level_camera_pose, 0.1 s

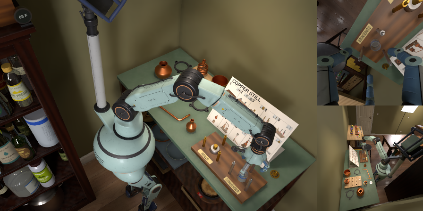R 414 1116 605, 2 100 -1, 71 -1 70, 94, tips 0 -55 147, 47 28 147, -48 28 147. Base. Camera 2157, 0 75 66, 100 0 0
R603779401502600499571499570094t500500500i500500500m500500500 B500500500

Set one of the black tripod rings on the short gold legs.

R600778414502600499572499570096t500499500i501501500m499501500
